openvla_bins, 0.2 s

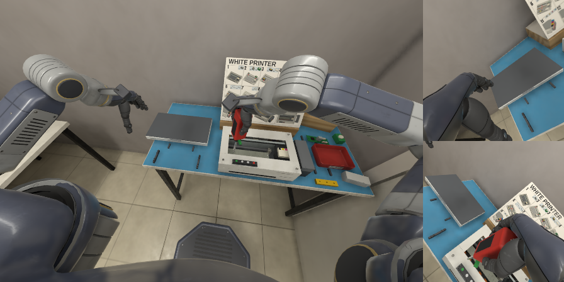R 89 -50 456, -4 60 80, -25 -78 57, 36, tips 15 20 124, 21 71 125, 4 72 125, -13 69 121, -28 67 109. L -267 -83 507, 0 60 80, -15 79 -60, 96, tips 15 12 123, 21 -105 125, 4 -106 125, -12 -107 122, -28 -104 102. Base. Camera 1427, 0 -60 -80

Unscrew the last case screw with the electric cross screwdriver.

162 119 137 128 135 137 56 128 128 128 128 128 128 128 128 128 128 128 128 128 128 128 128 128 128 128 128 128 255 128 128 128 128 128 128 128 128 128 128 128 128 128 128 128 128 128 128
